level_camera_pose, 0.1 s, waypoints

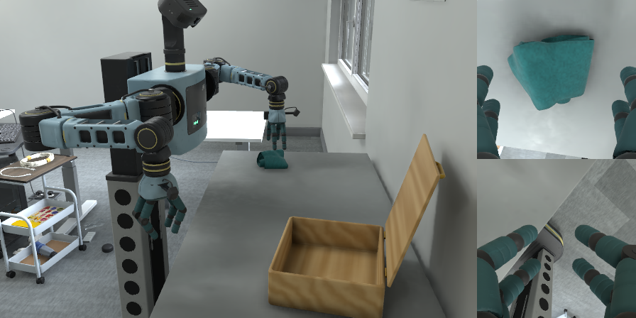R -183 497 973, 0 100 0, -84 0 -54, 33, tips 19 -25 131, 19 25 131, -19 24 131, -19 -24 131. L 140 540 1774, 0 100 0, 12 0 -99, 112, tips 19 66 131, 19 -66 131, -19 -67 131, -19 66 131. Base. Camera 639, 0 32 95, 100 1 0
R454624493500600500416500446033t500500500i500500500m500500500r500500500 L535635694500600500512500401112t500500500i500500500m500500500r500500500 B500500500

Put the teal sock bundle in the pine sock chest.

R454624493500600500415500447033t500499500m500501500 L534635698500600499510499400112t500501500m500499500 B501493497
